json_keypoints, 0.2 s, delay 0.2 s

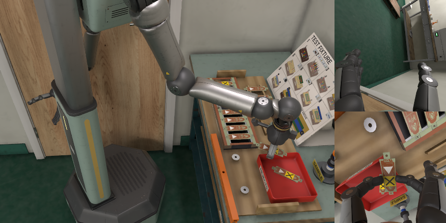R 405 -583 872, 9 7 -99, 81 58 11, 23, tips 0 -23 129, 23 81 144, 0 18 130, -23 78 144. L -218 253 655, -87 -17 -47, -50 39 78, 126, tips 0 76 145, 23 -74 147, 0 -74 147, -23 -74 147. Base. Camera -353 -1021 1845, 39 58 -71, 85 -53 3
{"right": {"points": [394.4, -591.4, 991.4, 387.6, -595.6, 869.8, 422.5, -570.7, 874.6], "thumb": [0.0, -23.0, 129.3], "index": [23.0, 80.8, 144.4], "middle": [0.0, 17.8, 130.3], "ring": [-23.0, 78.4, 144.5]}, "left": {"points": [-113.6, 273.6, 711.6, -253.9, 281.9, 711.9, -181.5, 224.6, 598.7], "thumb": [0.0, 75.7, 144.9], "index": [23.0, -74.1, 146.5], "middle": [0.0, -74.1, 146.5], "ring": [-23.0, -74.1, 146.5]}, "base": [0.0, 0.0, 0.000]}

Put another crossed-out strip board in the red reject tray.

{"right": {"points": [370.5, -684.7, 982.3, 373.0, -683.6, 861.5, 398.1, -670.8, 865.5], "thumb": [0.0, -17.0, 126.3], "index": [23.0, 80.6, 144.5], "middle": [0.0, 9.2, 126.4], "ring": [-23.0, 78.0, 144.7]}, "left": {"points": [-113.7, 273.3, 711.7, -254.0, 281.6, 712.0, -181.5, 224.3, 598.9]}, "base": [-0.1, 0.0, 0.000]}
